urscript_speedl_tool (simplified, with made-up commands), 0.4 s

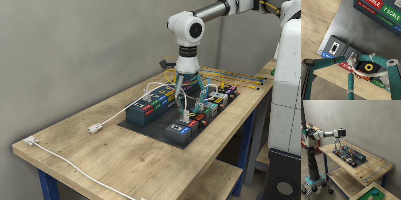R 126 438 887, 0 100 0, 57 0 82, 44, tips 0 -22 200, 24 14 201, -31 18 202. Base. Camera 532, 0 41 91, 100 0 0

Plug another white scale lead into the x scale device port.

speedl(in_tool([-0.004, 0.000, -0.049, 0.00, 0.00, 0.00]), a=5)
rq_move(207)
set_thumb([0.000, 0.000, 0.000])
set_index([0.000, 0.000, 0.000])
set_middle([0.015, -0.007, -0.002])
set_base([0.001, 0.000, 0.000])
